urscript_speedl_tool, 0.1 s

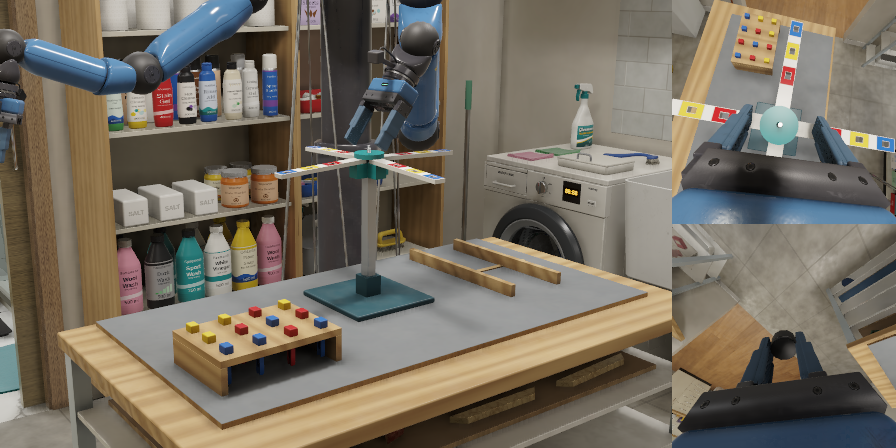R -714 330 1807, -19 97 -18, 98 20 6, 33. L 59 280 1689, -47 81 -36, -59 2 81, 84. Base. Camera 612, 0 26 97, 100 0 0

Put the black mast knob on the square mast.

speedl(in_tool([-0.104, 0.204, -0.032, 0.02, -0.09, -0.44]), a=5) # right
rq_move(197) # right
speedl(in_tool([-0.061, 0.122, -0.117, 0.22, 0.54, -0.06]), a=5) # left
rq_move(26) # left
set_base([0.000, 0.000, 0.00])
